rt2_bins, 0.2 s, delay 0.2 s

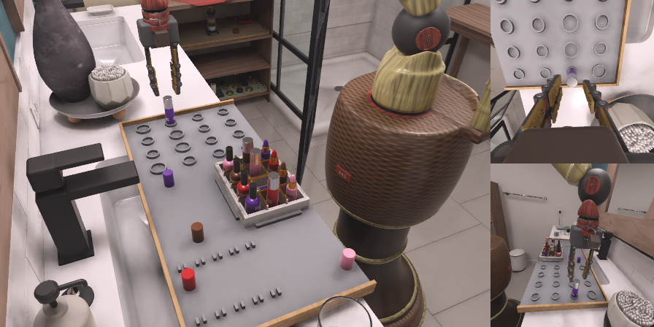R 559 -353 139, 0 0 -100, 99 -15 0, 41. Base. Camera 874 585 648, -40 -67 -63, -86 52 0

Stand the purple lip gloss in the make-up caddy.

0 128 127 115 128 128 128 175 128 128 128
